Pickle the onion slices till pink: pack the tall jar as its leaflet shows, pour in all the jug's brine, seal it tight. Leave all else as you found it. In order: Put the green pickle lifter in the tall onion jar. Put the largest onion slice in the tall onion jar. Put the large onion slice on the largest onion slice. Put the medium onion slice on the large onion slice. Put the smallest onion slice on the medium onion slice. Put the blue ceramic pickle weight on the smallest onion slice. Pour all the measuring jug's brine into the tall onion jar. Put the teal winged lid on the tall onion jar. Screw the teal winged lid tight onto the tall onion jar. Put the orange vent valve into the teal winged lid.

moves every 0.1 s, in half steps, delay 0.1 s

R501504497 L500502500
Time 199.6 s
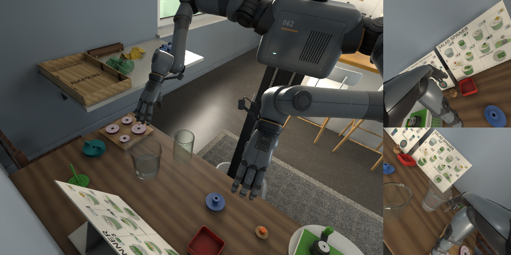C541 R476645430500600500462500408096t517487622i529606624m506607625r482607621e507557529 L554624344500600500539500592096t517513622i529394624m506393625r482393621e653568367

hold
R500504500 Lr501511502
Lr504542495
Lr505562468
Lr503550450
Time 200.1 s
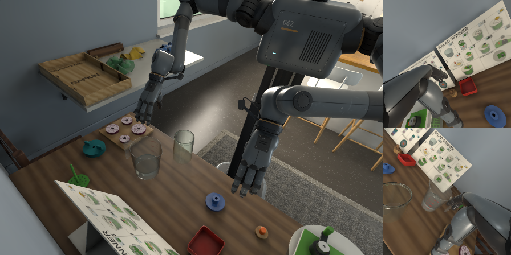C541 R476645430500600500462500408096t517487622i529606624m506607625r482607621e507557529 L554624343500600500539500592096t517513622i529394624m506393625r485425620e653568367

Lr501522458
hold
Lr500501493
Lr500499495
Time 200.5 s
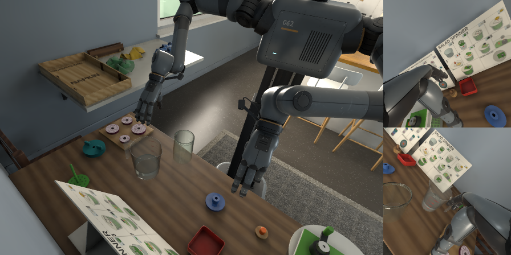C541 R477645430500600500462500408096t517487622i529606624m506607625r482607621e507557529 L554624343500600500539500592096t517513622i529394624m506393625r487461571e653568367

B501500498
B502500491
B504500481
B506500470
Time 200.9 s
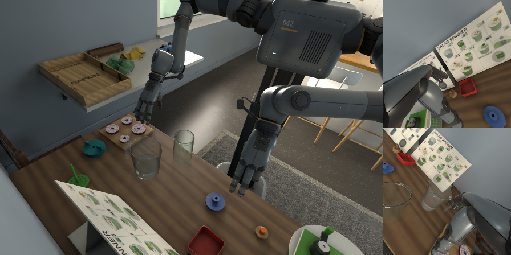C541 R476645432500600500460500408096t517487622i529606623m506607625r482607621e507557530 L552624344500600500540500592096t517513622i529394624m506393625r487460567e652568366

L496502502 B508500461
R496506502 B509500454
L496502502 B511499447
B513499440
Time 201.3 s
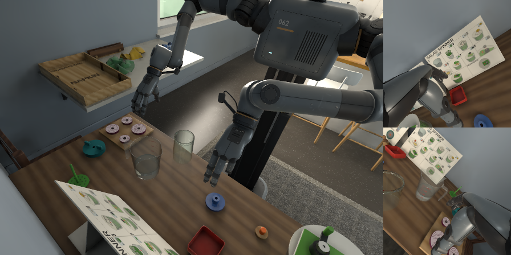C541 R469645447500600500450500414096t517487622i529606623m506607625r482607621e512557539 L534624350500600500551500586096t517513622i529394624m506393625r487460567e638568361

B514499434
B515499430
R498504501 L498504501 B516499425
B517499421
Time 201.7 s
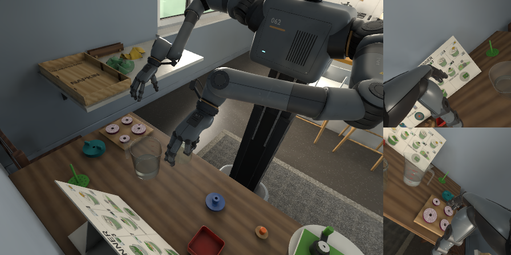C541 R463645472500600500433500425096t517487622i529606623m506607625r482607621e523557554 L507624365500600500567500574096t517513622i529394624m506393625r487460567e612568355

L499502503 B517498418
B517498417
B517498417
B517498419
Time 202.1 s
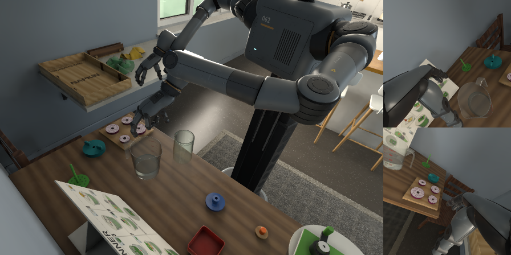C541 R463645505500600500417500444096t517487622i529606623m506607625r482607621e540557569 L479624390501600500583499556096t517513622i529394624m506393625r487460567e579568354

B517498421
B516499426
B515499430
B514499434
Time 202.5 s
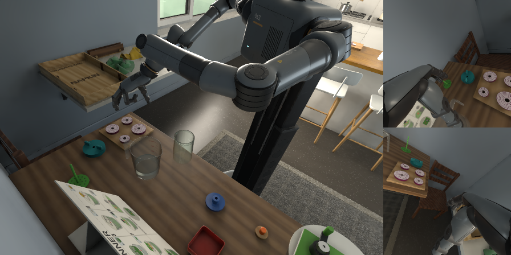C541 R470645535500600500406500465096t517487622i529606623m506607625r482607621e561557580 L459624420501600500594499535096t517513622i529394624m506393625r487460567e547568362

B513499438
B512499446
B510499454
R498502496 L501502497 B508499462
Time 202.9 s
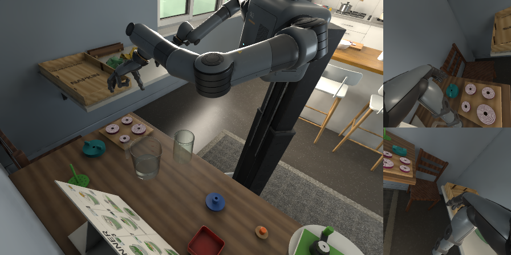C541 R480645557500600500402500482096t517487622i529606623m506607625r482607621e578557584 L449624445501600500598500518096t517513622i529394624m506393625r487460567e524568373

B506499471
B504499480
L500502496 B502499489
R498504496 L500502496
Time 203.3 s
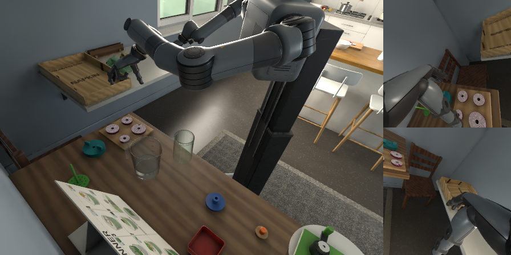C541 R485645565500600500401500490096t517487622i529606623m506607625r482607621e586557586 L445624456501600500600500510096t517513622i529394624m506393625r487460567e513568380

hold
hold
hold
hold
R499508498 L500506500 B500500500
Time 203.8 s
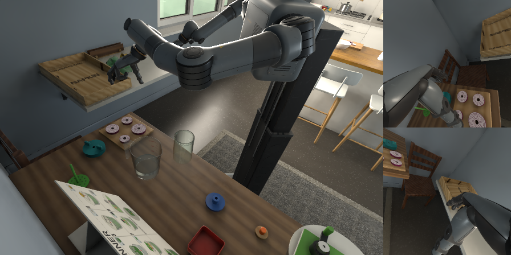C541 R485645565500600500400500490096t517487622i529606623m506607625r482607621e587557586 L445624456500600500600500509096t517513622i529394624m506393625r487460567e513568380

R499518498e500500500 L500516500e499506498
R499530498e500514500 L500530500e499522498
R497544499e500528500 L500544500e499532498
R498554501e500534500 L500550500e499534498
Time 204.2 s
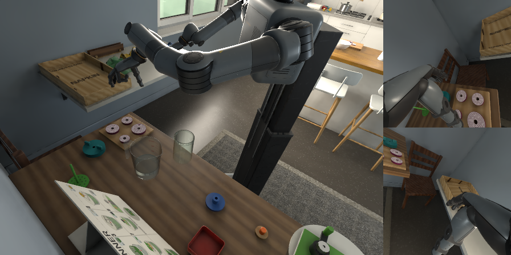C541 R485649565500600500400500490096t517487622i529606623m506607625r482607621e587560586 L446629456500600500600500509096t517513622i529394623m506393625r487460567e513571380

R498550501e500532500 L500548500e499534498
R498546501e500528500 L500544500e499532498
R500540500e500524500 L500538500e497528499
R500542500e501526502 L500540500e497532499
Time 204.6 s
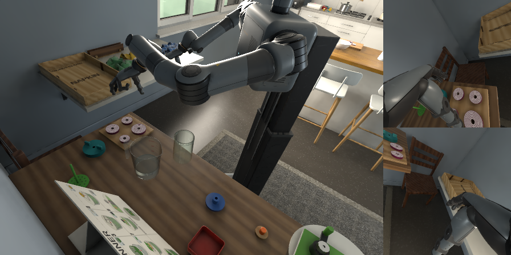C541 R485659565500600500400500490096t517487622i529606623m506607625r482607621e587570586 L445639456500600500600500509096t517513622i529394623m506393625r487460567e513580380

R499544498e501528502 L500542500e499536498
R497544499e500528500 L500544500e499534498
R498542501e501524502 L500540500e499530498
R500538500e501520502 L500536500e498528496
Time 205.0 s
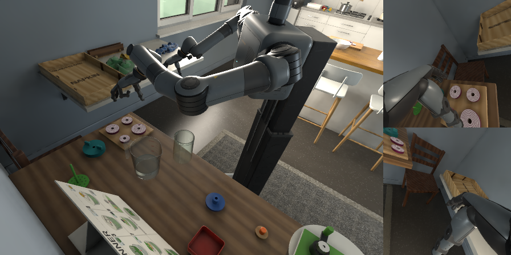C541 R485668565500600500400500490096t517487622i529606623m506607625r482607621e587579586 L445647456500600500600500509096t517513622i529394623m506393625r487460567e513589380

R500526500e503512501 L500526500e496524497
hold
R499506498
hold
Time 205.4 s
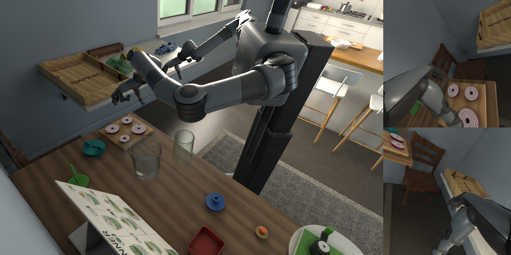C541 R485672565500600500400500490096t517487622i529606623m506607625r482607621e587584586 L445651456500600500600500509096t517513622i529394623m506393625r487460567e513595380

hold
hold
L488498470500498500500t500497501i500503501m500503500
L474494437500494500500t500492502i499508501m500509500
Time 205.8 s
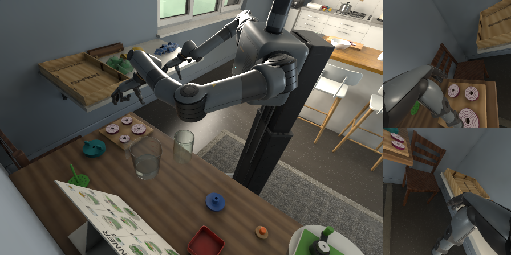C541 R485672565500600500400500490096t517487622i529606623m506607625r482607621e587584586 L445651456501600500600500509096t517513622i529394624m506393625r487460567e513595380

L465496413500492500500t500488502i499511501m500512500
L463500403500492500500t500489501i499512500m500512500
L458502398500492500500t500489500i499511500m500512500
L458502398500492500500t500491500i499511500m500512500
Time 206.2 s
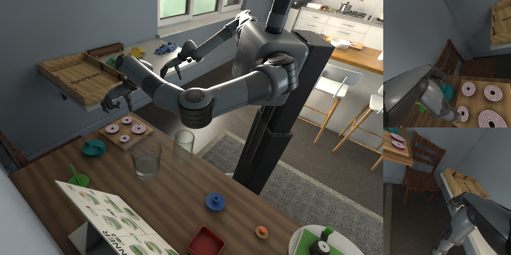C541 R485672565500600500400500490096t517487622i529606623m506607625r482607621e587584586 L438650437500600500599500515075t517500624i528409625m506407625r487460567e516593371

L458502398500490500500t500490500i499511500m500512500e520494464
L459502400500490500500t500490500i499511500m500512500
L458502398500492500500t500491500i499512500m500512500
L458502398501492502500t500491500i499512500m500512500
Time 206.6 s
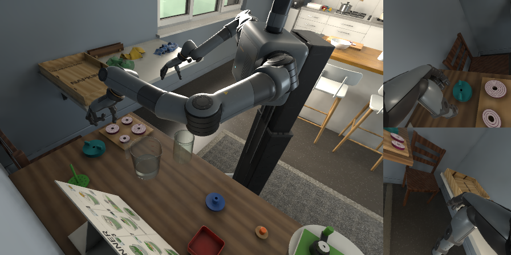C541 R485672565500600500400500490096t517487622i529606623m506607625r482607621e587584586 L429650415501600500598499522048t517487624i526423625m506423625r487460567e520592363

L458502398501490502500t500491500i499506500m500505500
L459502400500490500500t500490500i500504500m500504500
L459502400500492500500t500492498i500506498m500506498r500500499
L460504402501492502500t500498500i500501500m500502500r500499500
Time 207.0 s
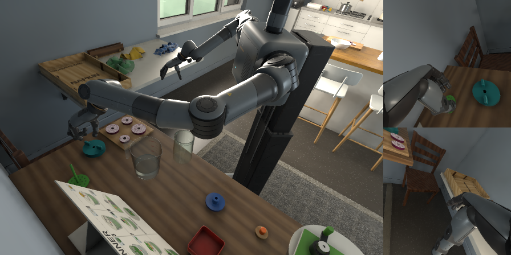C541 R485672565500600500400500490096t517487622i529606623m506607625r482607621e587584586 L420650393501600500596499528027t517476624i525432625m506432625r487460567e523591360

L464508411499492503500t500496499i500502500m500501500r500499500
L468514424498494501500t501486497i500506499m500505499r500500498
L477528447500494500500t500499500i500499500m500499500r500501500
L485538469
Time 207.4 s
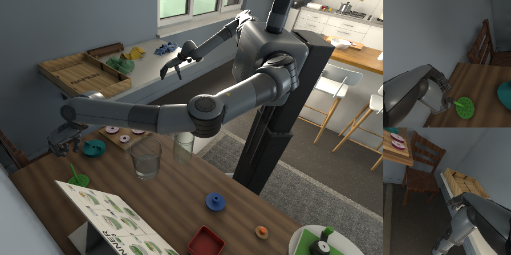C541 R485672565500600500400500490096t517487622i529606623m506607625r482607621e587584586 L413652374501600500594499533013t518466622i525438624m506437624r487459565e522592362

L493528486t499507502
L498512496
hold
hold
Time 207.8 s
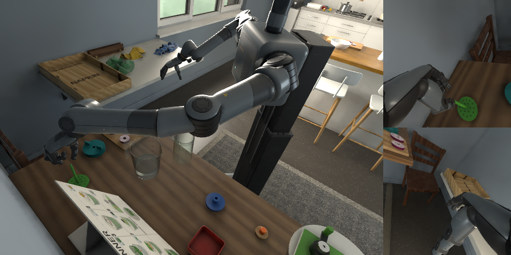C541 R485672565500600500400500490096t517487622i529606623m506607625r482607621e587584586 L411656372501600500594499534023t517473624i525433625m506433624r487460566e520594364

hold
hold
L497504499
hold
hold
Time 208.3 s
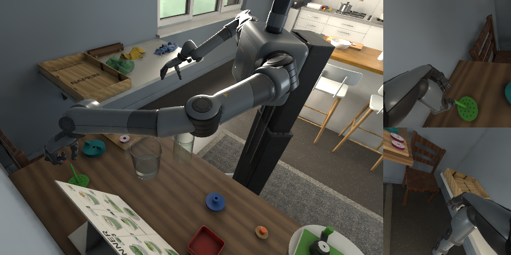C541 R485672565500600500400500490096t517487622i529606623m506607625r482607621e587584586 L411656371500600500594500534024t517473624i525433625m506433624r487460566e520594364

hold
L508510498
L514522498
L512534497
L502538499
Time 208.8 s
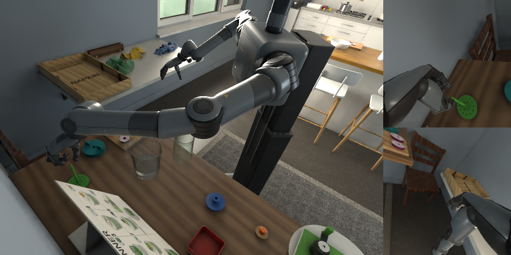C541 R485672565500600500400500490096t517487622i529606623m506607625r482607621e587584586 L413658371500600500594500534024t517473624i525433625m506433624r487460566e521595363

L498536501
L498528501
L499516498
L500506500
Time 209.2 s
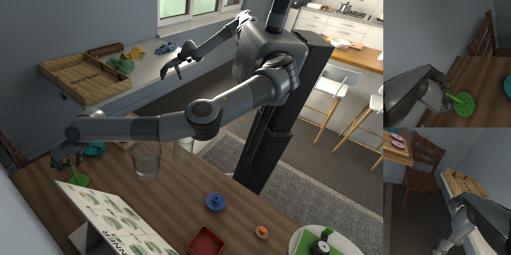C541 R485672565500600500400500490096t517487622i529606623m506607625r482607621e587584586 L413665371501600500594499534024t517473624i525433625m506433624r487460566e521597364

hold
hold
Lt500495499i500502500m500502500
Lt500493499i500504500m500504500
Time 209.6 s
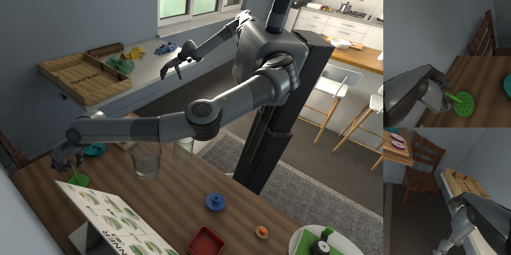C541 R485672565500600500400500490096t517487622i529606623m506607625r482607621e587584586 L413666371500600500594500534024t517473624i525433625m506433624r487460566e521598365

Lt500494500i500505500m500504500
Lt500496500i500505500m500504500
Lt500497500i500505500m500504500
Lt500496500i500505500m500504500
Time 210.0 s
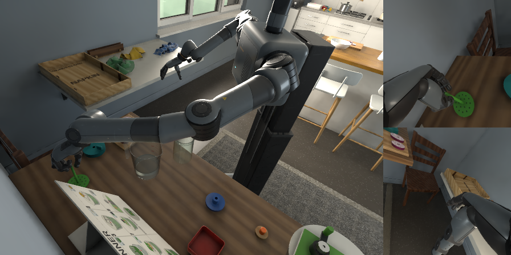C541 R485672565500600500400500490096t517487622i529606623m506607625r482607621e587584586 L413666371500600500594500534012t517467624i525438625m506438624r487460566e521598365

Lt500496500i500505500m500504500
Lt500496500i500505500m500504500
Lt500496500i499505500m500505500
Lt500496500i500504500m500505500
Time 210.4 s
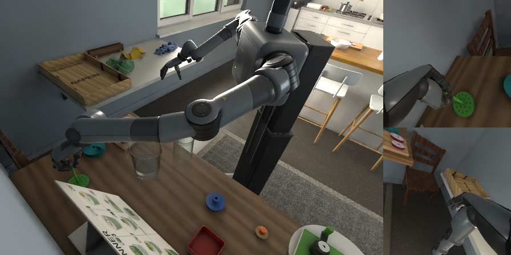C541 R485672565500600500400500490096t517487622i529606623m506607625r482607621e587584586 L413666371500600500594500534002t517462624i524444625m506443624r487460566e521598365

Lt500498499i500501499m500501499
Lt501494497i500502498m500502498r500499499
Lt501489496i500504498m500504497r500500497
Lt501489496
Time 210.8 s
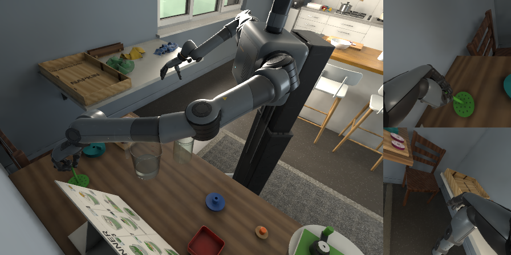C541 R485672565500600500400500490096t517487622i529606623m506607625r482607621e587584586 L413666371500600500594500534000t517461623i524447624m506444624r487460566e521598365

L500498500m500505498r500500497
L503472501r500500497
L511442504500498500500t500492497m500506497r500500497
L529422510500494500500r500500497e528464451
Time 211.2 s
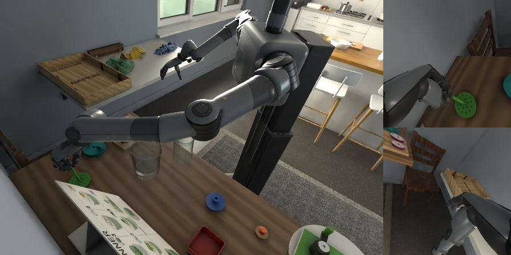C541 R485672565500600500400500490096t517487622i529606623m506607625r482607621e587584586 L414663371500600500594499534000t517458622i524449624m506444624r487460562e522597363

L549418519500490500500e534462446
L560418524500488500500r500499497e535454448
L564420527500488500500
L566424526499488498500
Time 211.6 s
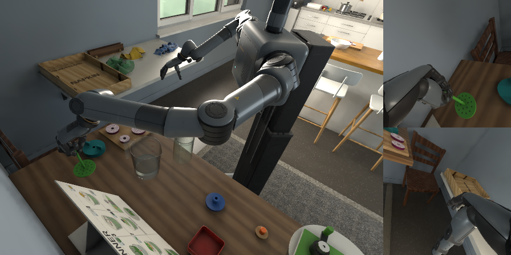C541 R485672565500600500400500490096t517487622i529606623m506607625r482607621e587584586 L422646375499600500592501540000t517458622i524449624m506444624r487459559e528589353

L567426528501486497500r500499499
L569428529501486497500
L574432529501486497500
L583452534501486497500
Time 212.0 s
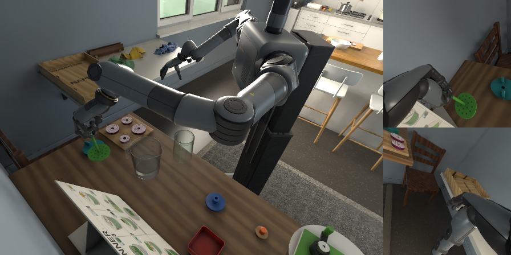C541 R485672565500600500400500490096t517487622i529606623m506607625r482607621e587584586 L437629381499600500587501549000t517458622i524449624m506444624r487458557e535581346

L591474538501486497500
L597490540499486498500
L597498540499488498500
L598502542501488497500
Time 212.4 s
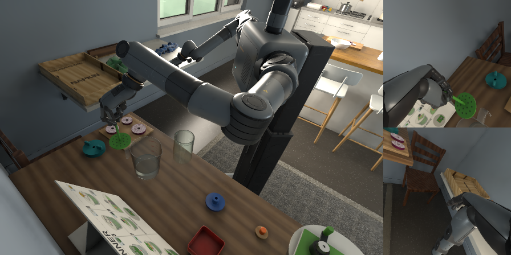C541 R485672565500600500400500490096t517487622i529606623m506607625r482607621e587584586 L456622389499600500582501558000t517458622i524449624m506444624r487458557e542575341

L599504541501486497500
L599506541500486496500t499493498m500507497r500499500
L598504542500486496500
L597502540499486498500
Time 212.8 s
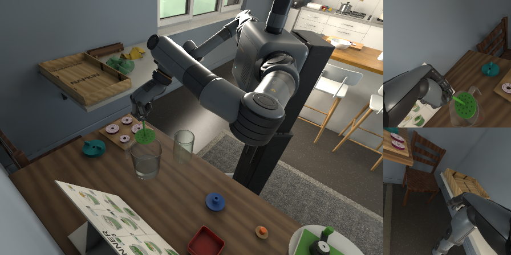C541 R485672565500600500400500490096t517487622i529606623m506607625r482607621e587584586 L477622398499600500576501565000t517458622i524449624m506444624r487458557e545573339

L597504540499488498500e488486508
L595504541501488497500e482470513
L589506538501488497500e477458517
L575514533499490498500e471460523
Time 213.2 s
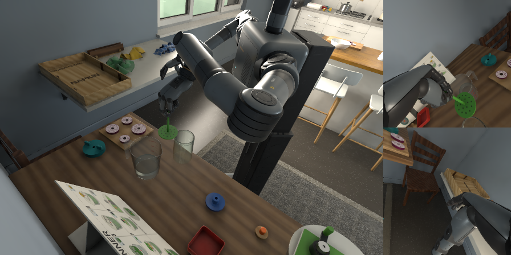C541 R485672565500600500400500490096t517487622i529606623m506607625r482607621e587584586 L498621407499600500569500572000t517458623i524449624m506444624r486457557e543571341

L559524525499492498500e472466525
L537530518501494497500e478474519
L520532510e486480513
L508522503e496484506
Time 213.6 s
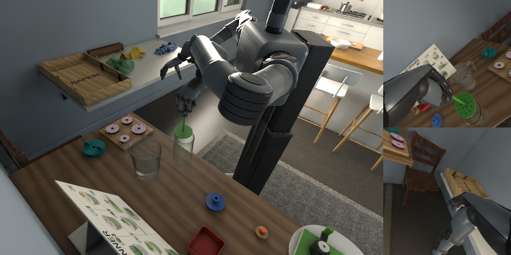C541 R485672565500600500400500490096t517487622i529606623m506607625r482607621e587584586 L511625412499600500565501576000t517458623i524449624m506444624r486457557e538565345

hold
L500502500
hold
L501504502t499493497i500501500m500508496
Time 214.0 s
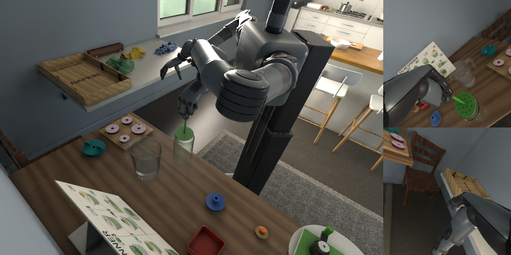C541 R485672565500600500400500490096t517487622i529606623m506607625r482607621e587584586 L512628413500600500565500576000t517458623i524449624m506444624r486457557e536564346

L500512500
L502524499e499492503
L502536499e495486509
L501546502e489486514
